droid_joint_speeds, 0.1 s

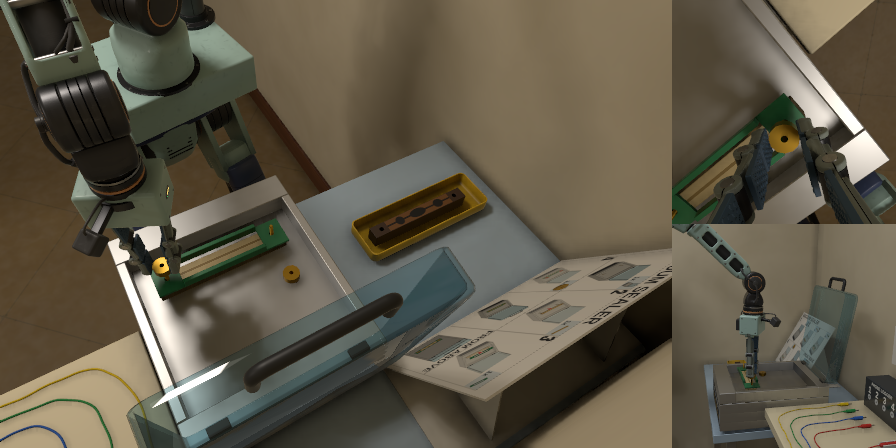R joints 66 22 43 119 -20 47 -156, 386 -194 188, 0 1 -100, -57 -82 0, 27. Torso joints 364. Base. Camera 820 -252 805, -43 39 -81, 63 77 4

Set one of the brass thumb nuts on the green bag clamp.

[0.00, 0.00, 0.00, 0.00, 0.00, 0.00, 0.00, 1.00, 0.000, 0.000, 0.000, 0.00]
